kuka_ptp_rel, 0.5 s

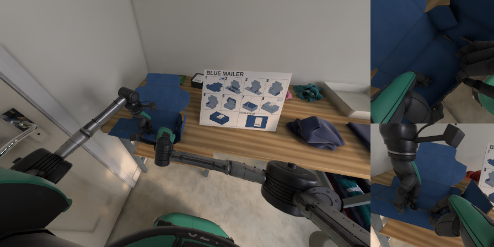R joints 54 1 -89 89 -1 -69 110, 427 226 837, 17 46 -87, 99 -7 15, 0, tips 19 58 117, 23 68 128, 4 68 128, -13 107 121, -21 38 54. L joints 33 44 -26 91 50 -96 12, 452 315 827, -56 7 -83, -82 10 56, 63, tips 24 -26 118, 21 -105 124, 3 -103 125, -13 -107 122, -28 -103 103. Torso joints 276. Base. Head 12 42. Camera 120 17 1329, 66 15 -74, 21 -98 -2

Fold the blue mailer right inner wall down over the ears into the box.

R: PTP_REL {A1 0.04, A2 -0.09, A3 0.04, A4 -0.16, A5 0.08, A6 0.06, A7 -0.07}
R: SET_thumb({thumb_x -1.7, thumb_y -12.1, thumb_z 8.3})
R: SET_index({index_x 0.7, index_y 10.6, index_z 2.1})
R: SET_middle({middle_x -0.2, middle_y 9.9, middle_z 3.0})
L: PTP_REL {A1 0.19, A2 -0.26, A3 -0.21, A4 -0.87, A5 -0.07, A6 0.40, A7 -0.61}
L: GRIP(60.4)
